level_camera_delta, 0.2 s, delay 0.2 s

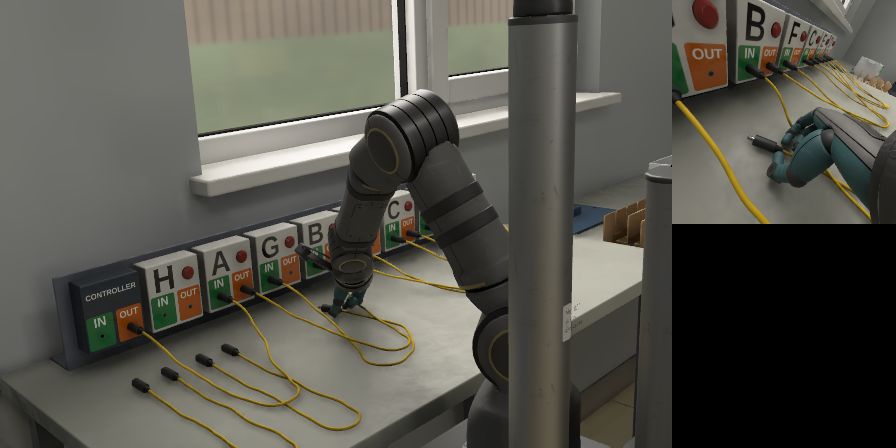R -20 485 1237, -38 89 26, 55 0 83, 6, tips 15 26 91, 15 52 92, 5 36 62. Base. Camera 487, -2 25 97, 100 6 0

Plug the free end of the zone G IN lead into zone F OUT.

R499503501500499500494t500503500i500493500m500501501 B500500500
